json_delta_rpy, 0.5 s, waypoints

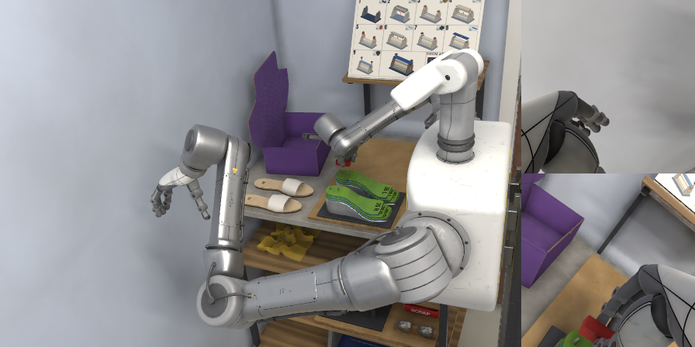R 456 -576 151, -1 -12 -99, -8 -99 12, 13, tips 16 35 134, 25 64 136, 7 64 135, -11 58 131. L 674 35 354, 0 0 -100, -100 0 0, 104, tips 9 10 133, 25 -112 135, 6 -113 135, -11 -113 131. Base. Camera -33 951 1119, 40 -75 -52, -91 -38 -14

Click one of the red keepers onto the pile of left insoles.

{"right": {"position": {"x": -0.5, "y": 0.8, "z": -5.7}, "grip": 0.00, "thumb": {"thumb_x": 0.6, "thumb_y": 12.5, "thumb_z": -3.6}, "index": {"index_x": -1.2, "index_y": -8.5, "index_z": -2.8}, "middle": {"middle_x": -0.4, "middle_y": -5.1, "middle_z": -2.0}, "ring": {"ring_x": 0.0, "ring_y": 0.6, "ring_z": 0.0}}, "left": {"position": {"x": -0.1, "y": 0.2, "z": 0.0}, "rotation": {"roll": -0.1, "pitch": -0.1, "yaw": 0.0}}, "base": {"forward": -0.1, "left": -0.1, "turn_left": 0.0}}
